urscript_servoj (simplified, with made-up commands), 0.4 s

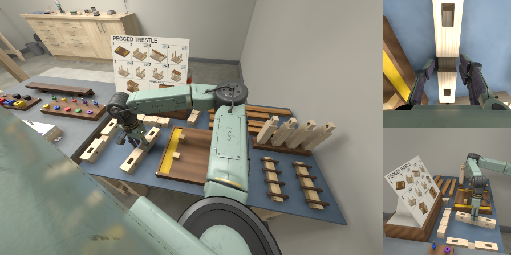R joints -12 100 -92 112 -81 84 -65, 391 426 52, 0 0 -100, -16 99 0, 56. Torso joints 607. Base. Head 31 49. Camera 223 41 574, 56 34 -75, 52 -85 0
servoj([-0.2181, 1.7539, -1.6098, 1.9620, -1.4129, 1.4675, -1.1352])
rq_move(136)
set_torso([0.607])
set_base([0.000, 0.000, 0.0000])
set_head([0.5480, 0.8492])

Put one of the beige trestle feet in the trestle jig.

servoj([-0.2186, 1.7275, -1.6444, 1.9706, -1.4514, 1.4359, -1.1276])
rq_move(187)
